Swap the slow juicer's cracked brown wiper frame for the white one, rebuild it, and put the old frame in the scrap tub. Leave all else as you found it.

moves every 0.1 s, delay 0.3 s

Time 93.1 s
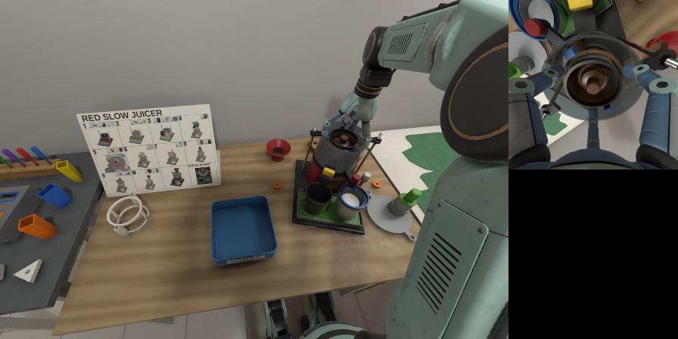C552 R568608366500600500466500594094t500445646i548527646m452528646e553524283 E492551

Rt500518498i477486496m523487496
Rm521488496
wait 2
R500494500
R500487500
R500483500
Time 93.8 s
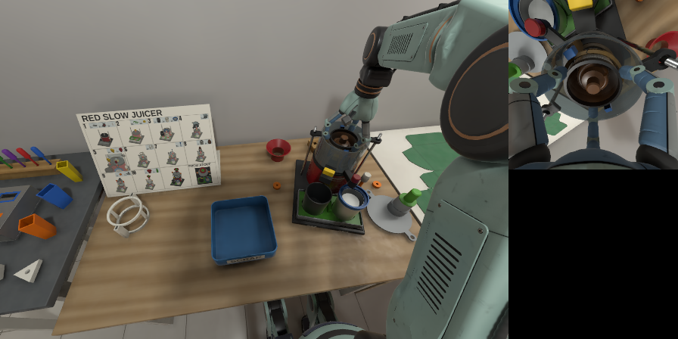C552 R568608366500600500466500594083t500450647i544525647m457525647e553524283 E492551

R500481500
R500475499
R500469500
R500462500
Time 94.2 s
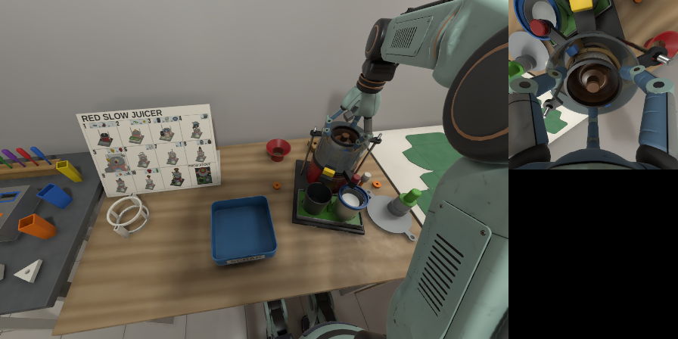C552 R567604367500600500466500594083t500450647i544525647m457524647e552523282 E492551

R501458500
R504463502
R508471504500499500500
R514480508499498500500
